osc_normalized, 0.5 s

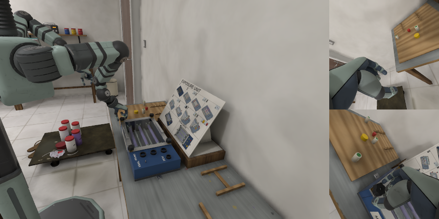R 450 -93 891, 0 -1 -100, 97 -24 0, 25, tips 10 14 104, 12 66 105, 6 37 60, -8 34 53. L 442 249 1042, 0 0 -100, -100 -1 0, 23, tips 13 -15 105, 13 -64 105, 5 -37 62, -8 -34 55. Base. Camera -108 -855 1376, 72 56 -42, 63 -78 4

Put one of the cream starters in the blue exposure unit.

[0.159, 0.158, 0.099, 0.000, 0.000, 0.000, 0.39, 0.007, 0.000, 0.003, 0.000, 0.000, 0.000, 0.000, 0.000, 0.000, -0.002, -0.001, 0.009, 0.000, 0.001, 0.000, 0.000, 0.000, 0.000, 0.45, 0.000, 0.000, 0.000, 0.000, 0.000, 0.000, 0.000, 0.000, 0.000, 0.000, 0.000, 0.000, 0.001, 0.000, 0.001]
